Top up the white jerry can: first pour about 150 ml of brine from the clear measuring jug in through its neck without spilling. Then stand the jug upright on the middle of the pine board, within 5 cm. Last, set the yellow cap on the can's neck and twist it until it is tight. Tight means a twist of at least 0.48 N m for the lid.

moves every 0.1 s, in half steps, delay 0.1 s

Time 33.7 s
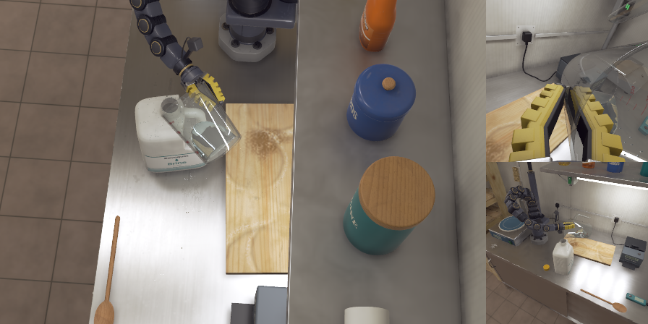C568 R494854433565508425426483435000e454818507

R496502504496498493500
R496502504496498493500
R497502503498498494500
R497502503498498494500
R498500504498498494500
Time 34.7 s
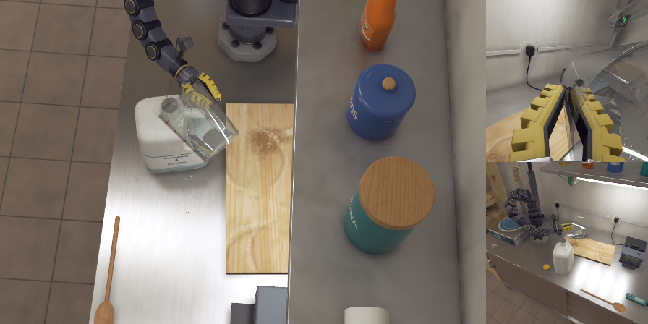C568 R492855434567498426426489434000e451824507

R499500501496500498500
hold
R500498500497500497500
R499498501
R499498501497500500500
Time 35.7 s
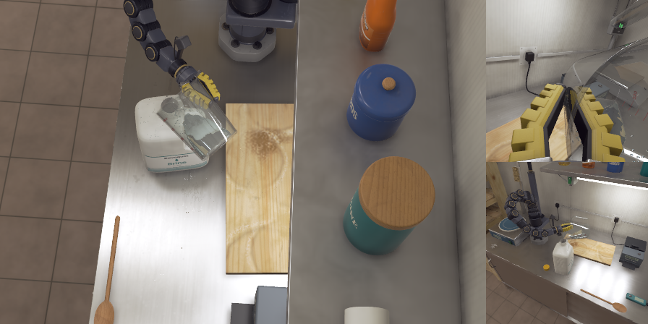C568 R492855435567493426426489434000e450826507

R499496501496500498500
hold
hold
R500498500499498499500
R499498501497498497500
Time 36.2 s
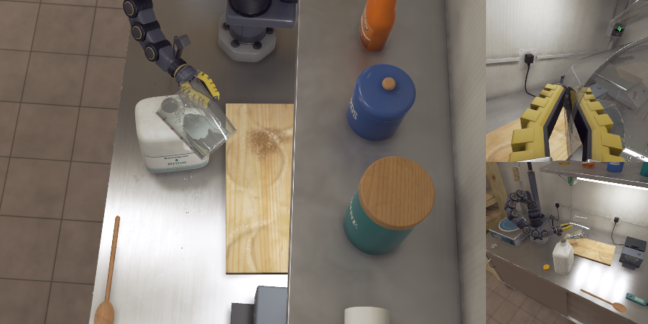C568 R492854435567491426426489434000e450826507

R499498501496500498500
hold
R500498500497500500500
hold
R500498500499500499500
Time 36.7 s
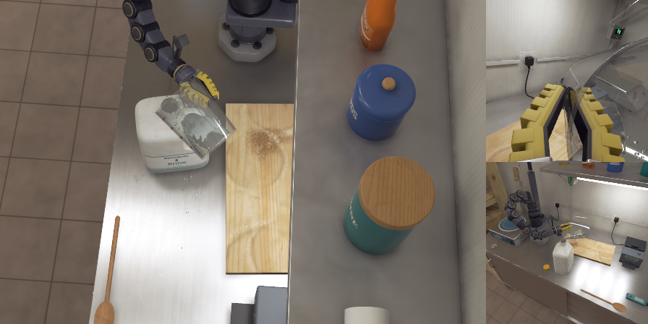C568 R491854435567489427426489434000e449827507

R499498501497500497500
R499498501
R499498501497500500500
R500498500497500500500
R500498500
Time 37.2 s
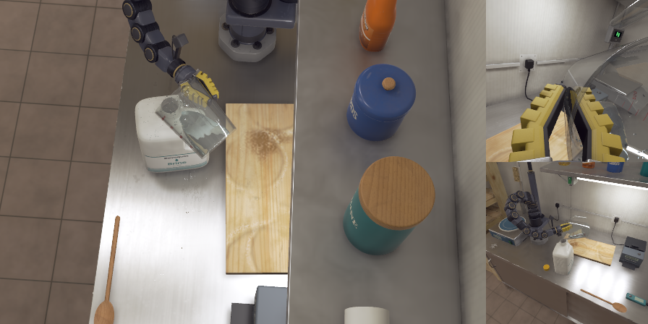C568 R491854435567487427426489434000e449828508

R500498500499500499500
R499498501497500497500
hold
R499500501497500500500
R499498501497500500500
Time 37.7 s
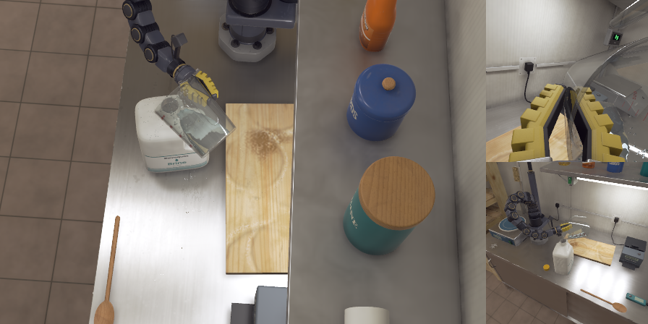C568 R491853436567485427425489434000e449829508

hold
R500498500499500499500
R500500500497500497500
hold
R500498500
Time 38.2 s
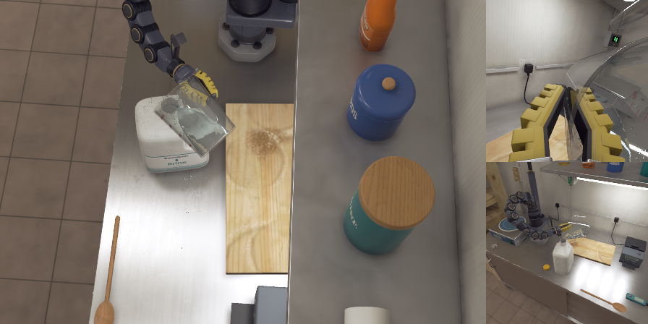C568 R491853436566483427425490435000e448830508

hold
hold
hold
hold
hold
